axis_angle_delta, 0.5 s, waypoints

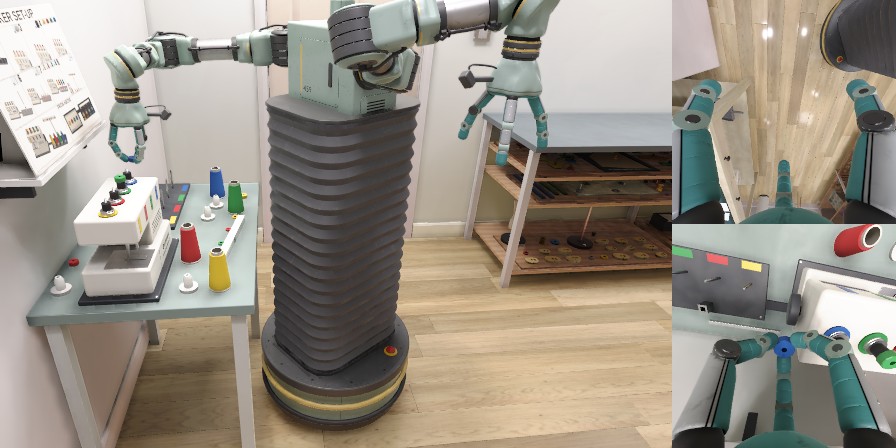R 529 -259 253, 5 -3 -100, 82 58 3, 18, tips 0 -16 146, 14 8 146, -16 9 146. L 164 587 440, 0 0 -100, 0 -100 0, 142, tips 0 82 147, 71 -41 147, -71 -41 147. Base. Camera 956 997 698, -61 -65 -46, -74 67 3

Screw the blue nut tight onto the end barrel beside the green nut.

right position: 4.4 6.4 2.6; rotation: 0.01 0.10 0.99 28.8; gripper: 0.3; thumb: 0.0 1.2 -0.6; index: -1.5 -0.7 -0.8; middle: 1.7 -0.9 -0.9
left position: 0.0 0.1 0.0
base: 0.0 0.0 0.0
